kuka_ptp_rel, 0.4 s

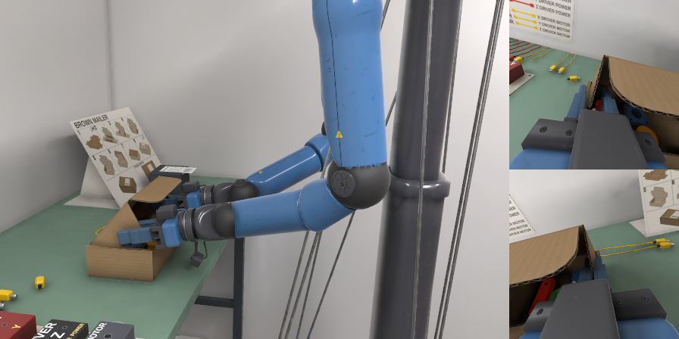R joints -38 -15 85 -98 -38 111, 476 -79 101, 98 -1 -19, -2 -100 -4, 7. L joints -33 -18 87 -100 -36 112, 472 115 101, 98 6 -19, 6 -100 3, 30. Torso joints 824. Base. Camera 73 984 478, 14 -96 -24, -99 -15 3

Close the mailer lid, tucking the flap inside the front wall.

R: PTP_REL {A1 -0.07, A2 -0.05, A3 0.06, A4 0.04, A5 -0.06, A6 -0.03}
R: GRIP(7.1)
L: PTP_REL {A1 -1.46, A2 -4.51, A3 5.40, A4 4.42, A5 0.85, A6 -5.39}
